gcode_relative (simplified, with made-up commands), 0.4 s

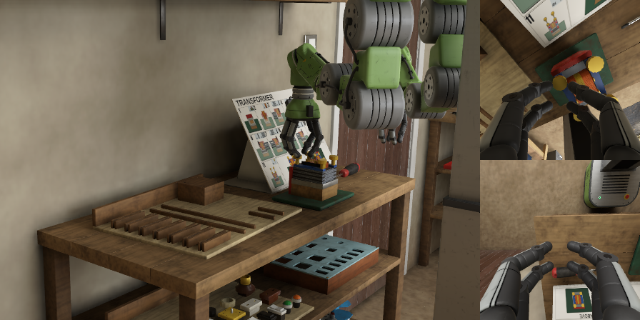R 332 -504 135, 0 0 -100, 0 100 0, 22, tips 18 -19 147, 18 19 147, -18 19 147, -18 -19 146. L 432 -117 142, -1 0 -100, -52 -85 0, 22, tips 18 19 146, 18 -19 147, -18 -19 147, -18 19 147. Base. Camera -513 1476 536, 57 -79 -22, -81 -59 2

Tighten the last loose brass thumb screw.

T1 G91 G1 X0.0 Y0.0 Z0.0 A0.0 B0.0 C0.0 S22.6
T2 G91 G1 X0.1 Y0.0 Z-1.9 A0.0 B-0.2 C0.2 S14.9
T2 M100 (thumb) -0.1 -5.1 0.0
T2 M100 (index) 0.0 5.8 0.2
T2 M100 (middle) 0.0 5.8 -0.1
T2 M100 (ring) 0.0 -5.8 -0.1
